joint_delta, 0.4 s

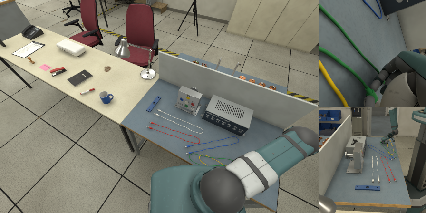R joints 65 85 110 -60 -40, 227 -388 -1, -25 -37 -89, 83 -57 0, 4, tips 18 30 106, 19 55 107, 6 44 73. Torso joints 867. Base. Camera 13 172 1010, 59 -1 -81, -1 -100 0

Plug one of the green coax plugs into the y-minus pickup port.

R500503498501499496t501509496i502490495m500500495 B500500500
